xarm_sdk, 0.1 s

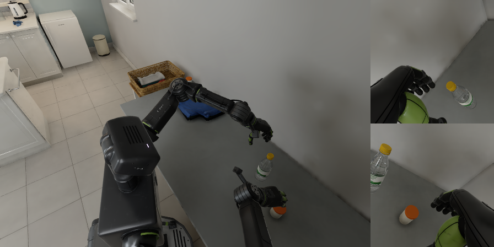R 530 -84 1036, 18 1 -98, 98 8 18, 82, tips 15 -2 124, 21 94 126, 4 95 126, -12 95 122, -27 93 108. L 586 144 1137, 9 0 -100, -100 0 -9, 59, tips 15 -10 125, 21 -84 126, 4 -84 126, -13 -84 122, -28 -86 109. Base. Camera 151 -344 1811, 14 70 -70, 98 -21 -2
right.set_servo_cartesian([529.7, -83.7, 1036.1, 169.5, 0.0, 94.4])
right.set_gripper_position(722)
right.move_thumb(15.2, -1.8, 124.1)
right.move_index(20.7, 94.5, 125.7)
right.move_middle(4.2, 95.0, 125.7)
right.move_ring(-12.3, 95.4, 121.9)
right.move_little(-27.3, 93.4, 107.6)
left.set_servo_cartesian([586.1, 144.3, 1136.8, -174.8, 0.0, -90.0])
left.set_gripper_position(520)
left.move_thumb(14.7, -10.0, 124.6)
left.move_index(20.8, -83.7, 125.6)
left.move_middle(3.7, -83.6, 125.6)
left.move_ring(-12.9, -84.0, 121.8)
left.move_little(-27.5, -86.4, 109.2)
base.move(0.0, 0.0, 0.0)

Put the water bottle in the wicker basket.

right.set_servo_cartesian([529.2, -83.5, 1036.4, 169.5, 0.2, 94.4])
right.set_gripper_position(720)
right.move_thumb(15.3, -1.7, 124.2)
right.move_index(20.7, 94.7, 125.6)
right.move_middle(4.3, 95.2, 125.7)
right.move_ring(-12.0, 95.5, 121.6)
right.move_little(-27.2, 96.7, 106.5)
left.set_servo_cartesian([585.5, 144.5, 1137.1, -174.8, -0.1, -90.0])
left.set_gripper_position(522)
left.move_thumb(14.9, -9.6, 124.6)
left.move_index(20.8, -83.9, 125.6)
left.move_middle(3.8, -83.8, 125.6)
left.move_ring(-12.9, -84.2, 121.8)
left.move_little(-27.4, -86.4, 109.2)
base.move(8.2, -16.9, 0.1)
